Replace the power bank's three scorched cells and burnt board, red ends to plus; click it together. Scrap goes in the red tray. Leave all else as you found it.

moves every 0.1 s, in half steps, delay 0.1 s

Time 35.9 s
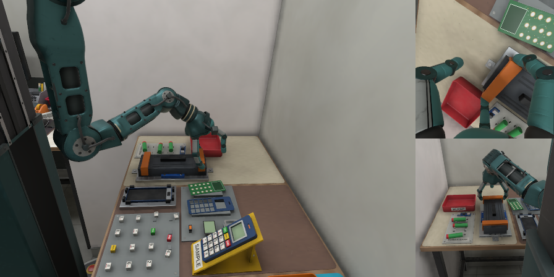C528 R508609429534594503407534490101t500449653i554531652m446531652e425574380

Ri467481495m533481495
R499500499i466480494m535480494
Ri464479494m536479494
Ri462478493m538478493
Ri461477492m540477492
Ri459477491m541476491
R500494500i458476491m542476491
R500480500i457475490m544475490
R506464505i456475490
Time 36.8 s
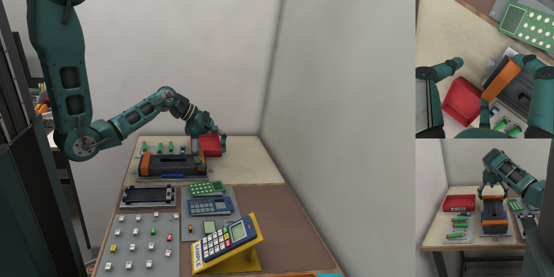C528 R508607429534594503407534490101t500449653i554531652m446531652e425574380

R514454515
R529462531
R548486551
R565506569500500503500
R574514577
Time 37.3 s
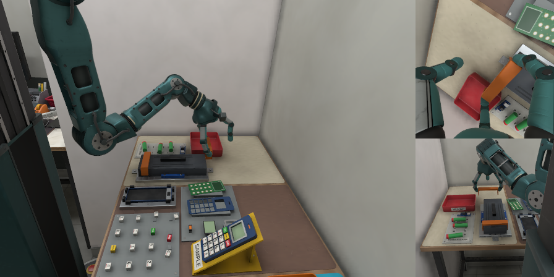C528 R517601438533594503406534490100t500449653i554531652m446531652e436573391

R575516578
R575518578501500501500
R574518579
R574516579
R568522574500498500500
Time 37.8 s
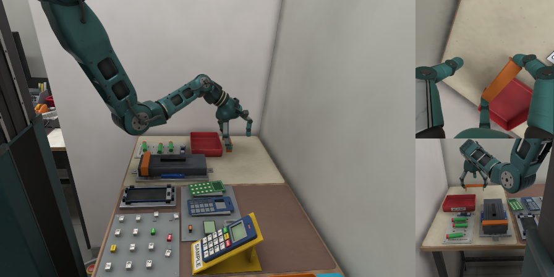C528 R539606461532595503406532490100t500449653i554531652m446531652e455565410

R556532561
R538540539
R518544519
R505540507
R499528499
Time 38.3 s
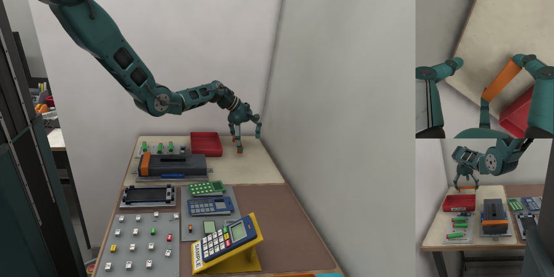C528 R546616468532595503406532490100t500449653i554531652m446531652e464558419

R499516499
hold
hold
R500502500501500501500
hold
hold
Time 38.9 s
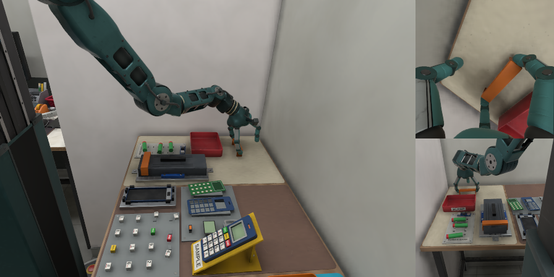C528 R545618468531595504406532490100t500449653i554531652m446531652e464558419

hold
Ri480489500m520489500
Ri509505500m491505500
Ri511506499m489506499
Ri512507498m487507498
Ri510506498m490506498
Ri504502500m497502500
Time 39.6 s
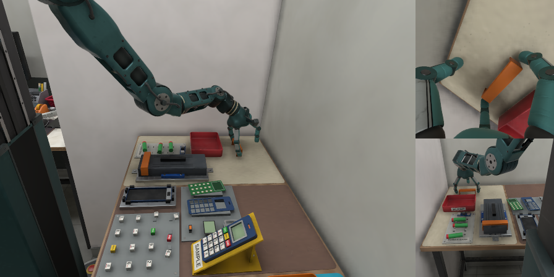C528 R545618468531595504406532490119t500449653i566538651m434538651e464558419

R500498500i500500501m501499501
Ri497499502
Rm502499501
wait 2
R500486500t500486501i498499500m502499501
R499472499t500478500
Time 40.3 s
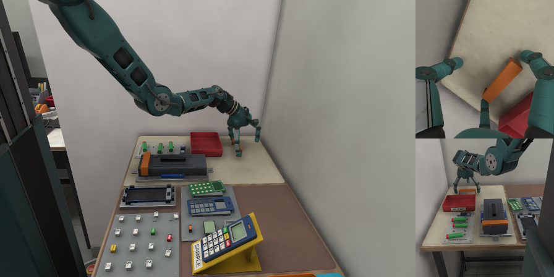C528 R545617468531595504406532490119t500447653i565537653m435537652e464558419

R493454496m501499500
R480446490
R455454476
R431472463
R415486454
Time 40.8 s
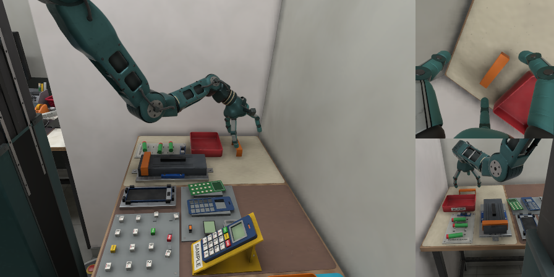C528 R537606464532595504406532490130t500427653i563536653m436537652e456564412

R409490451499502499500
R405492450
R405494450
R406494449
R406494449500500500500
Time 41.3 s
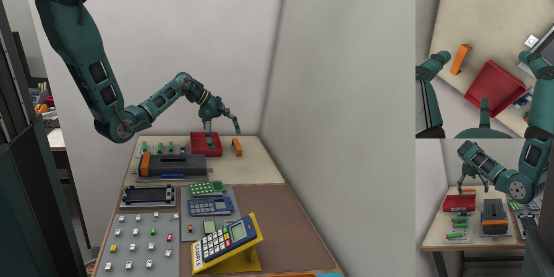C528 R513603451533594504406533490130t500427653i563536653m436537652e438572397

R405494450
R405494450
R406494449
R406494449
R407494452499500499500
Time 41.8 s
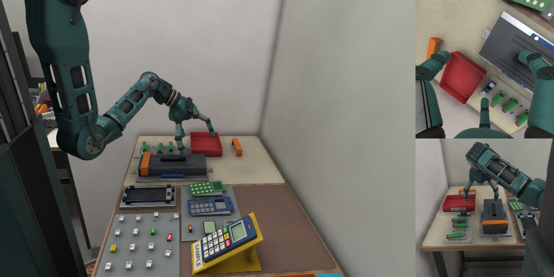C528 R488601438533594504406533490130t500427653i563536653m436537652e425574377

R407494452
R407496452
R411498453
R430514462
R449532473
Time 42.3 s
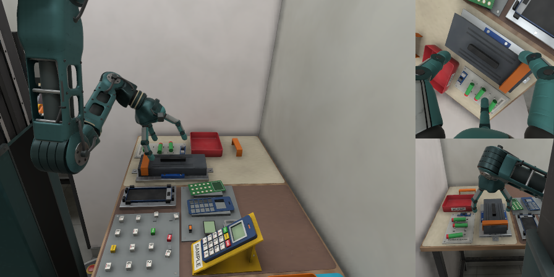C528 R465601426534594504407534490130t500427653i563536653m436537652e428570358

R472548486
R488550495
R497540500
R499524501500500500500
R500512500
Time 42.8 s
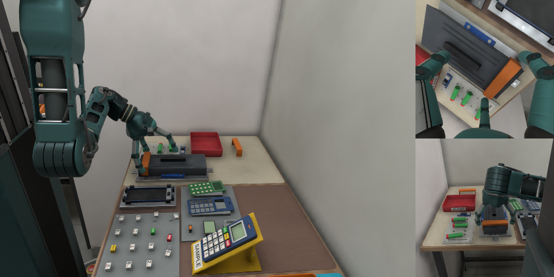C528 R461611424534594503407534490130t500427653i563536653m436537652e431569355

R500504500
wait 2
R500502500t500506500i495497500m505497500
R499504501t500512500i491495500m510494500
Rt500512500i490494500m511494500
Ri490494500m511494500
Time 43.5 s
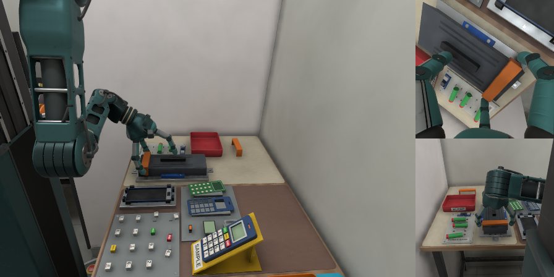C528 R461612424534594504407534490115t500435653i558533653m443533652e431569355

Rt500504500i501500500m500500501
Rt500503500
Rt500505499
Rt500507500
Rt500497500i497498500m502499500
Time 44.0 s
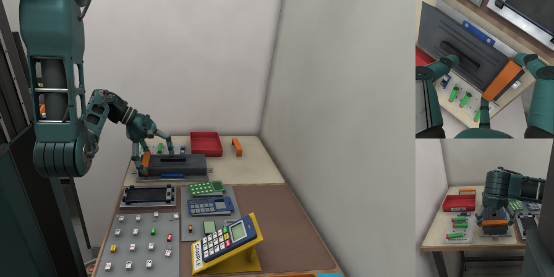C528 R461612424534594504407534490108t500444652i557533652m443533653e431569355

Rt500503500i486492500m513492500
Rt500512499i474485499m525485499
Rt500523497i465480495m534480495
Ri466480496
Rt500510499
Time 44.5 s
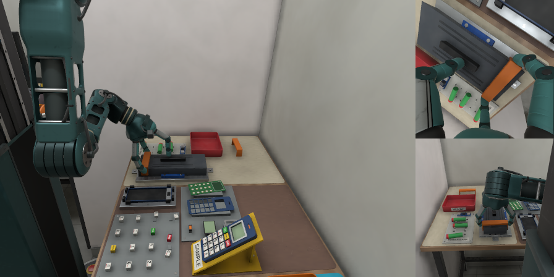C528 R461612424534594504407534490094t500459651i554531652m445531653e431569355

Rt500499501i470483497m530483497
Rt500484503i489494500m511493500
Rt500484502i487493500m513492499
Ri485491499m515491499
Ri483490499m518490499
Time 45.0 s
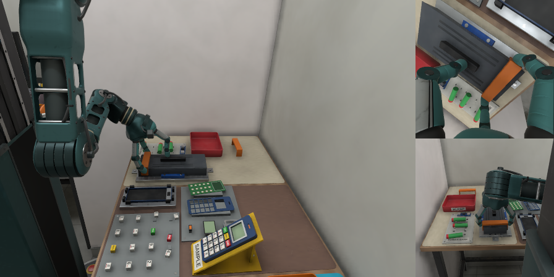C528 R461612424534594504407534490101t500451653i555532652m445532652e431569355

R503496500i481489499m520489499
R506492500i479488499m522488498
R506488500i477487498m523486498
R503486500i475486498m525485497
R500488500i473485497m527485497
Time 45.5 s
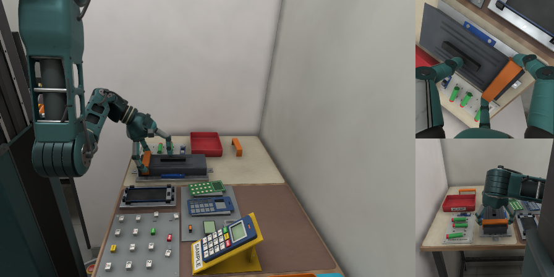C528 R462611424534594504407534490102t500448653i555532652m446531652e431569355

R500490500i472484497m528484496
Ri470483496m530483496
Ri468482495m532482495
Ri466481494m533481494
Ri465480494m535480494
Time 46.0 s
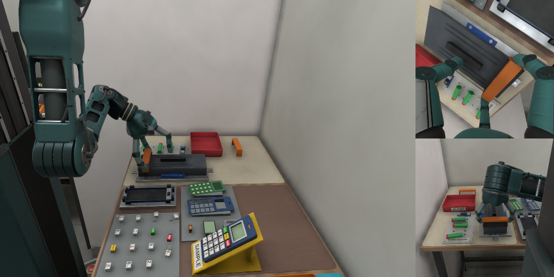C528 R462609424534594504407534490101t500448653i554531652m446531652e431569355

Ri463479493m536479493
R500498500i462478492m538478492
Ri460477491m539477491
Ri459476491m540477491
R500494500i458476491m542476491
R500482500i457475490m543475490
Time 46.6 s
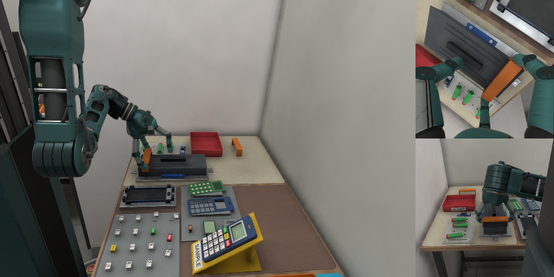C528 R462608424534594504407534490101t500448653i554531652m446531652e431569355

R506468502i456474490m544475490
R516454509
R534458519
R557476535
R578494548
